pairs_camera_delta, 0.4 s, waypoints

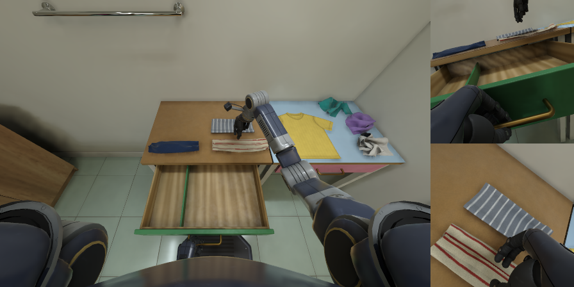R 115 -45 738, -9 84 53, -4 -54 84, 24, tips 15 27 124, 24 67 126, 6 67 125, -10 41 66, -21 39 59. L -60 434 623, 41 21 89, 15 94 -29, 0, tips 16 -42 124, 23 -52 126, 4 -43 121, -10 -43 56, -22 -41 51. Base. Head 0 54. Camera 1447, 0 -58 -82

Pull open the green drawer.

R: position x=+0 y=+0 z=+0 grip=+1 thumb thumb_x=+0 thumb_y=-1 thumb_z=+0 index index_x=+0 index_y=+0 index_z=+0 middle middle_x=+0 middle_y=+0 middle_z=+0 ring ring_x=+0 ring_y=+0 ring_z=-1 little little_x=+0 little_y=+0 little_z=+0 | L: position x=+1 y=+1 z=-6 rotation rx=+0.3 ry=+0.2 rz=+0.1 thumb thumb_x=+3 thumb_y=-22 thumb_z=-10 index index_x=-4 index_y=+18 index_z=-8 middle middle_x=+1 middle_y=+4 middle_z=-2 ring ring_x=+0 ring_y=+0 ring_z=+1 little little_x=+0 little_y=+0 little_z=+0 | base forward=+0 left=+0 turn_left=+0.0 | head pan=-0.1 tilt=+0.0
